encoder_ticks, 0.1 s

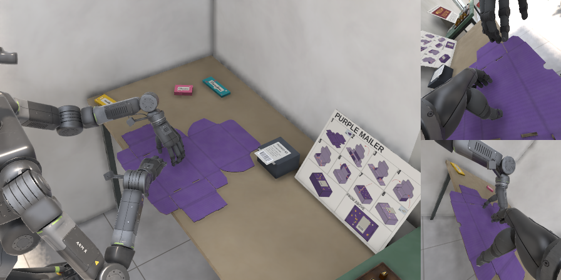R joints 22 37 -32 123 45 -59 1, 429 -87 876, 21 22 -95, 65 70 31, 96, tips 15 -12 123, 21 106 124, 4 106 125, -13 107 122, -28 104 102. L joints 51 8 -33 64 59 -81 -53, 557 32 820, 0 0 -100, -18 98 0, 73, tips 15 -3 125, 21 -91 126, 4 -90 125, -12 -92 122, -28 -93 108. Torso joints 290. Base. Camera -50 -1238 2166, 40 63 -67, 84 -54 0
2299,2471,1689,3449,2561,1378,2057,96,15,-12,123,21,106,124,4,106,125,-13,107,122,-28,104,102,2625,2138,1678,2773,2722,1131,1440,73,15,-3,125,21,-91,126,4,-90,125,-12,-92,122,-28,-93,108,290,0,0,2048

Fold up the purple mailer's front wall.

2140,2487,1690,3513,2460,1488,2063,96,15,-12,123,21,106,124,4,106,125,-13,107,122,-28,104,102,2629,2120,1670,2723,2728,1147,1392,73,15,-2,125,21,-91,126,4,-91,125,-12,-91,122,-28,-93,108,290,0,0,2048
